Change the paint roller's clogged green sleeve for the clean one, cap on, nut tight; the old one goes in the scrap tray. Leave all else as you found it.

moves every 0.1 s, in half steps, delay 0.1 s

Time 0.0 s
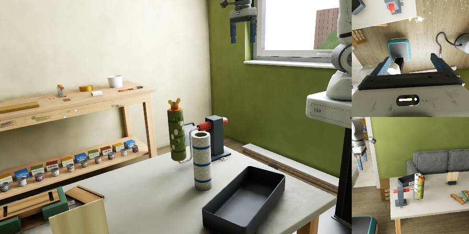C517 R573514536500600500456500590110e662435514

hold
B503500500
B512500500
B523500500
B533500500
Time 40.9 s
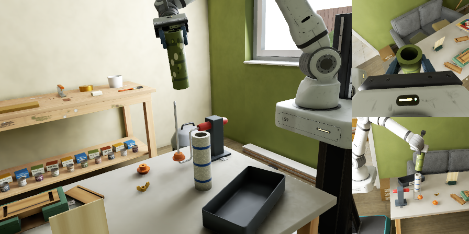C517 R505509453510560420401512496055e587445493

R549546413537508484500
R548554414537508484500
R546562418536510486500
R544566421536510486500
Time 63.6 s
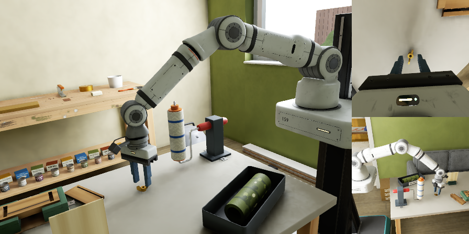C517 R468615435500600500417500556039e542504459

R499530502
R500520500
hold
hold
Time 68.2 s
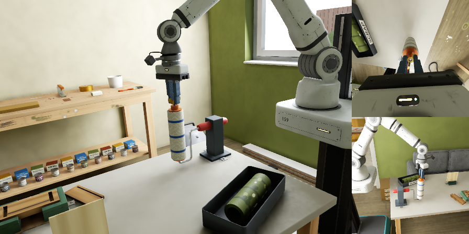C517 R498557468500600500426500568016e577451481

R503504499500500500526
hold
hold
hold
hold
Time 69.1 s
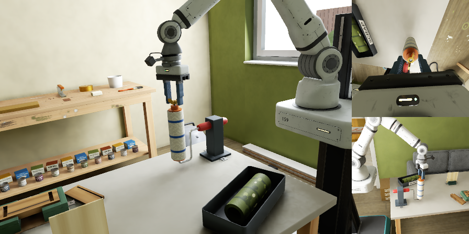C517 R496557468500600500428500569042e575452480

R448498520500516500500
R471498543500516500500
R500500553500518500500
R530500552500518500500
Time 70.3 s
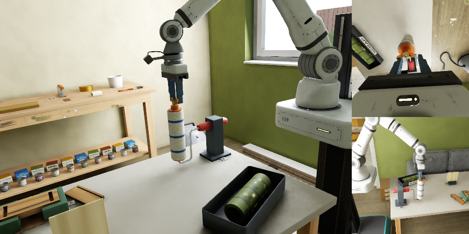C517 R498557470500600501457499590042e576452481

R451500520500518500500
R474500543500518500500
R501500552499516502500
R531500547499516502500
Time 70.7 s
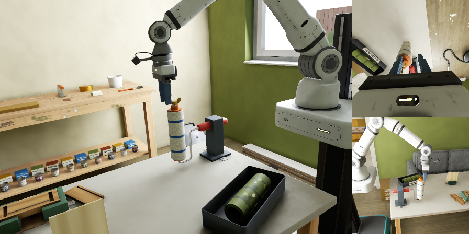C517 R491557474501600500468500595042e573454484

R553498536502518501500
R561498510502518501500
R557498480501516498500
R534500457501516498500
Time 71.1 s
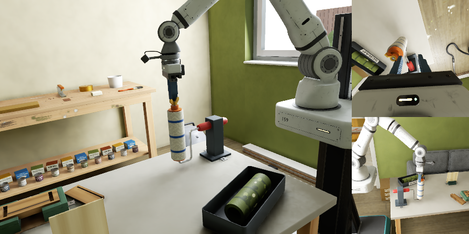C517 R500557479499600500480500598042e581449485

R504500447501516498500
R478500454498516499500
R456500473498516499500
R447500500500518500500
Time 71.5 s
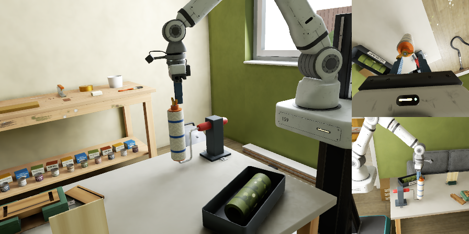C517 R500557470500600500492500600042e578451481

R452500525500518500500
R475500544499518502500
R506500552499516502500
R533498544500516500500
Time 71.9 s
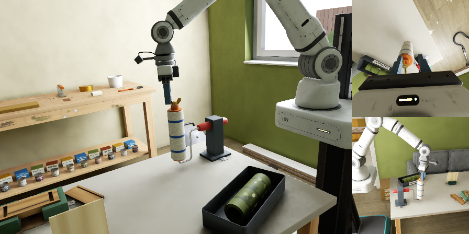C517 R493557476500600500504500600042e575453484

R555498523500516500500
R561500495500518500500
R556500470502518501500
R533500455501516498500
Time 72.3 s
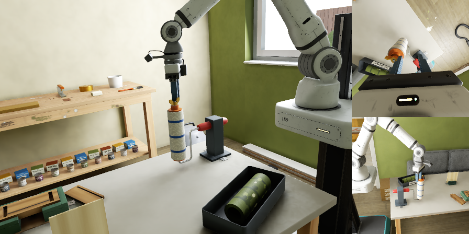C517 R503557478500600499517501599042e582448485

R501498448501516498500
R473500458498516499500
R453500480500516500500
R448500509500516500500
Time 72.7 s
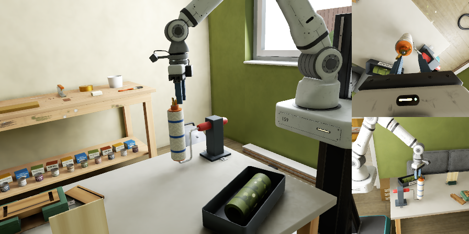C517 R502557470500600500528500596041e579450481

R453500531500518500500
R477500545499518502500
R509500552499518502500
R537498537500516500500
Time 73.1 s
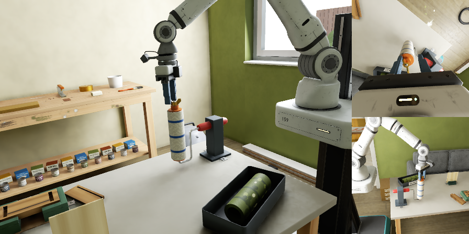C517 R495557476500600500540500592042e576451484

R556498514500516500500
R559500484500516500500
R553500461500518500500
R529498450500518500500
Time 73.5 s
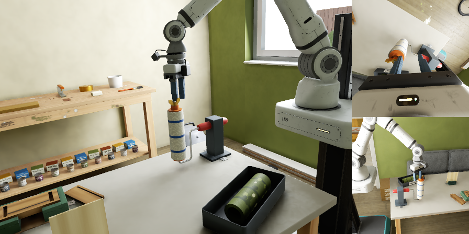C517 R505557477500600500550500586042e584447484

R496498445500516500500
R468500462501516498500
R453500488498516499500
R454500503498512499500
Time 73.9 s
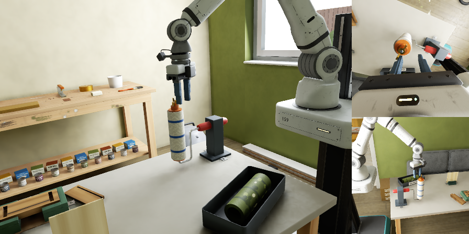C517 R504557468500600501561499580041e581449481

R470500501499506502500
R483500496
R496500495
R500500500500500500500
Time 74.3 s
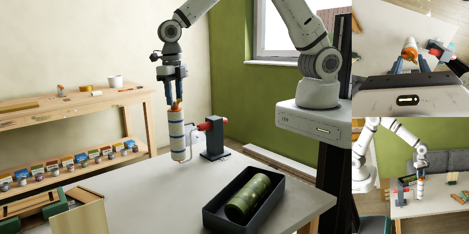C517 R498557468500600500564500577042e578451481

R500500500
R500500500500500500460
R500498500500500500460
R502500501500500500462
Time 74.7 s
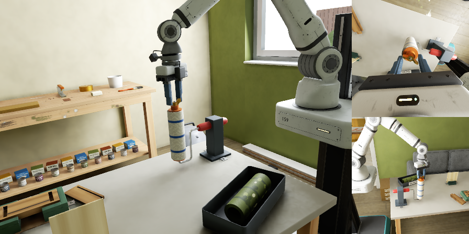C517 R498557468500600500564500577034e578451481

hold
R500500500
hold
hold
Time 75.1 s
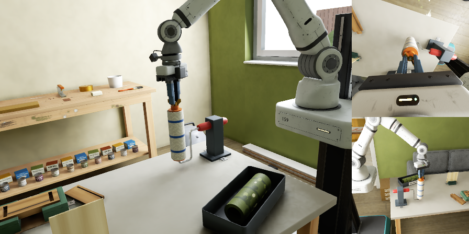C517 R498557468500600500564500577016e578451481

hold
R500500500500532500500
R500500500500566500500
R500498500500584500500
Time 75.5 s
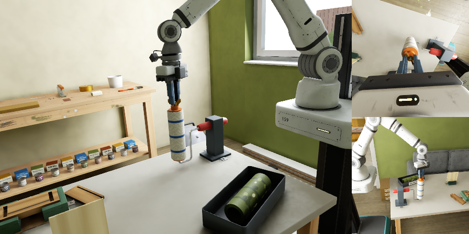C517 R498557468500600500574500567016e578451481

R500498500500584500500
R500498500500584500500
R500498500500582500500
R500500500500574500500
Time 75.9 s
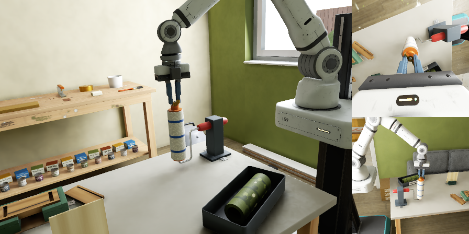C517 R498557468500600500599500517016e578451481

R500500500500566500500
R500500500500564500500
R500500500500560500500
R500500500500542500500
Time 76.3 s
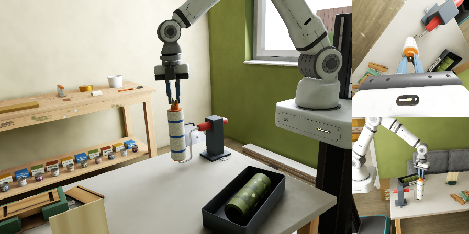C517 R498557468500600500597500476017e578451481

hold
hold
hold
R500498500500506500512
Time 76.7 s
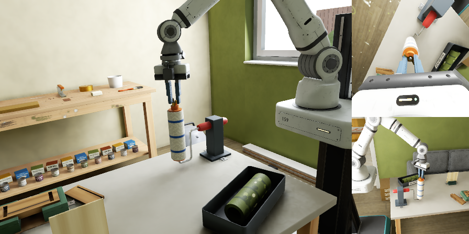C517 R498557468500600500594500467017e578451481

R500496500500502500500
R500482500500502500500
R500464500500504500540
R500446500500502500540
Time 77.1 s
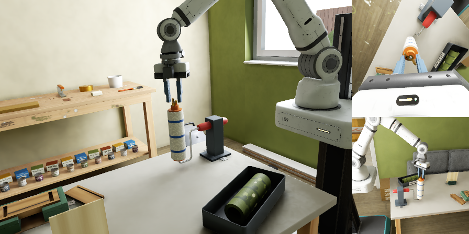C517 R498554468500600500595500468038e579450481

R500432500500502500540
R500424500500502500533
R502426501
R500438500500500500500
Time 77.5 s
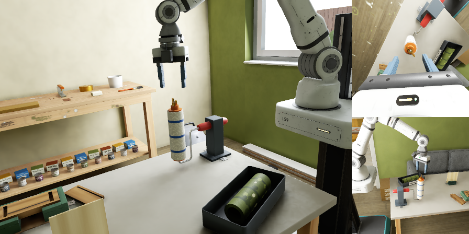C517 R498539468500600500594500467074e584447482

R500456500
R500476500
hold
hold
